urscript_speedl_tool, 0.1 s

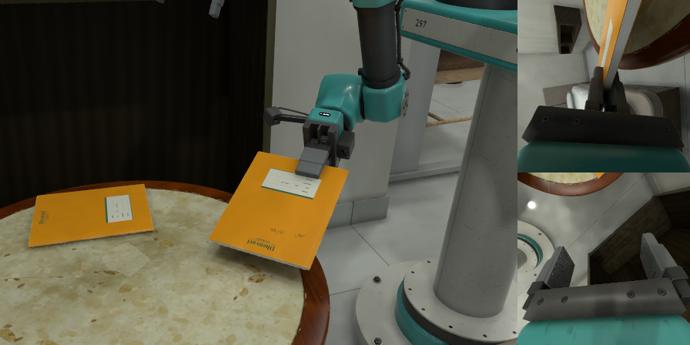R -125 140 947, -24 93 -27, -96 -20 18, 94. L 90 355 702, -37 38 -85, 16 92 35, 6. Camera 973, 1 45 89, 100 -3 0

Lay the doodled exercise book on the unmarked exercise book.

speedl(in_tool([0.000, 0.000, 0.000, 0.00, 0.00, 0.00]), a=5) # right
rq_move(0) # right
speedl(in_tool([0.131, -0.022, 0.041, 0.03, 0.29, 0.11]), a=5) # left
rq_move(254) # left
